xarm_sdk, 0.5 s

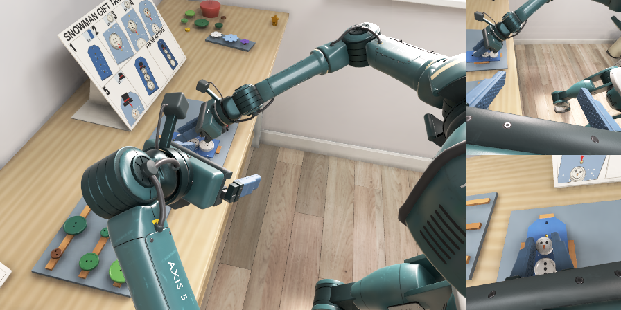R 633 -307 41, 79 12 -60, 16 -99 1, 25. L 445 21 296, -29 -78 -56, -94 35 -1, 110. Base. Camera 340 415 707, 15 -71 -69, -97 -23 3
right.set_servo_cartesian([633.3, -307.1, 40.7, 179.4, -52.9, 9.6])
right.set_gripper_position(193)
left.set_servo_cartesian([444.8, 20.9, 295.8, -179.4, -56.1, -110.9])
left.set_gripper_position(850)
base.move(0.0, 0.0, 0.0)

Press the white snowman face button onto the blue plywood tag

right.set_servo_cartesian([632.1, -307.0, 26.4, 179.4, -52.8, 9.8])
right.set_gripper_position(107)
left.set_servo_cartesian([444.8, 20.9, 295.8, -179.4, -56.1, -110.8])
base.move(-0.1, 0.0, 0.0)
